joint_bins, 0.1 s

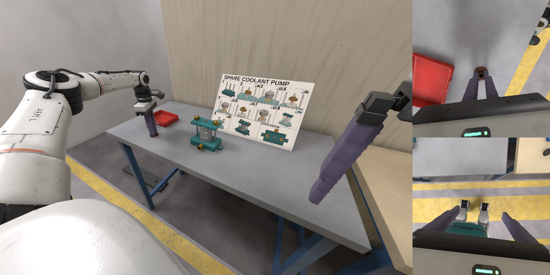R joints 125 24 -80 103 -52 104 -93, 318 -61 243, 0 0 -100, 0 -100 0, 128. L joints -55 113 38 51 112 -84 -77, 436 654 24, 0 0 -100, -81 -58 0, 17. Torso joints 281. Base. Camera 138 56 407, 64 52 -57, 63 -78 0

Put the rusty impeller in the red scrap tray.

128 128 128 128 128 128 128 255 136 126 127 133 124 124 131 17 128 128 128 128
